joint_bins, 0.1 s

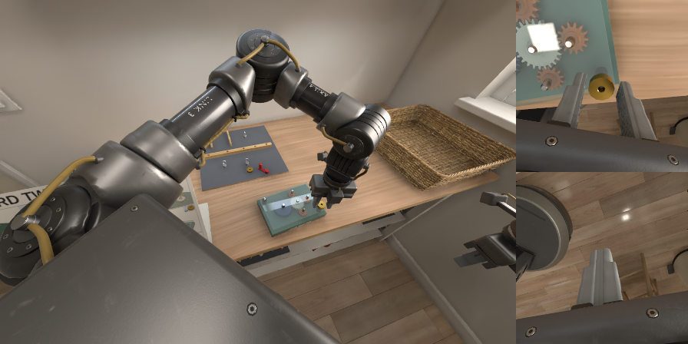R joints 121 40 -124 120 -67 13 -57, 463 -293 960, 1 0 -100, 69 -73 0, 0. L joints 104 3 -108 102 -70 10 39, 466 28 908, 0 0 -100, 51 -86 0, 33. Torso joints 697. Base. Head 33 49. Camera 115 43 1390, 55 36 -75, 55 -83 0

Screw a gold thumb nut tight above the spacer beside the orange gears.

128 128 128 128 128 128 128 0 126 129 131 127 125 127 170 79 128 128 128 128 128 128
